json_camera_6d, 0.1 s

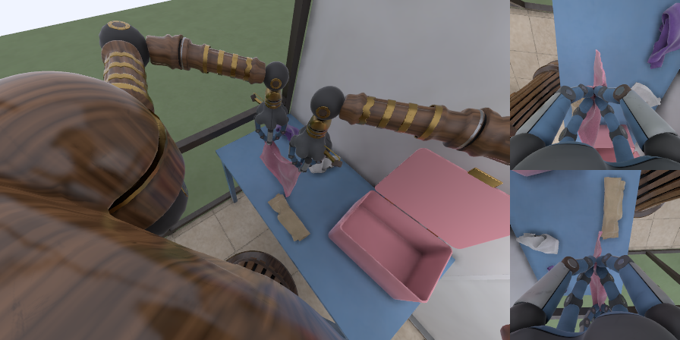R 184 -21 704, 0 53 85, -97 -20 12, 3, tips 0 -10 181, 13 3 179, 1 13 180, -12 -2 181. L 64 -145 812, 0 52 85, 9 -85 52, 11, tips 0 11 179, 12 -5 179, -1 -20 175, -15 -2 179. Base. Head 35 58. Camera 1683, 0 -53 -85
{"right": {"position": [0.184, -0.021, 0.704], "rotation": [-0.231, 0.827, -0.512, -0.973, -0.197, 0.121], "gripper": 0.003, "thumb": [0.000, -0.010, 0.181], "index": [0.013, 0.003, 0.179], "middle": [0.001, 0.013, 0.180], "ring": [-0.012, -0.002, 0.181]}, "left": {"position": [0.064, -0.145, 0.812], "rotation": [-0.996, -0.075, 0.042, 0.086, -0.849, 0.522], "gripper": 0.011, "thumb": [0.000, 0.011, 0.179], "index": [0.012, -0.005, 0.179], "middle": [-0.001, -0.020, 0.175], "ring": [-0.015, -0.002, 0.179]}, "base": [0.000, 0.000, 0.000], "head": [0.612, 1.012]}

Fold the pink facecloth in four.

{"right": {"position": [0.183, -0.021, 0.704], "rotation": [-0.231, 0.828, -0.512, -0.973, -0.196, 0.121], "gripper": 0.000, "thumb": [0.000, 0.001, 0.174], "index": [0.000, 0.000, 0.173], "middle": [0.000, -0.002, 0.172], "ring": [0.006, 0.000, 0.171]}, "left": {"position": [0.064, -0.145, 0.812], "rotation": [-0.996, -0.075, 0.043, 0.086, -0.849, 0.522], "gripper": 0.001, "thumb": [0.000, 0.003, 0.175], "index": [0.000, 0.000, 0.172], "middle": [0.000, -0.017, 0.173], "ring": [-0.003, 0.000, 0.173]}, "base": [0.000, 0.000, 0.000], "head": [0.611, 1.012]}
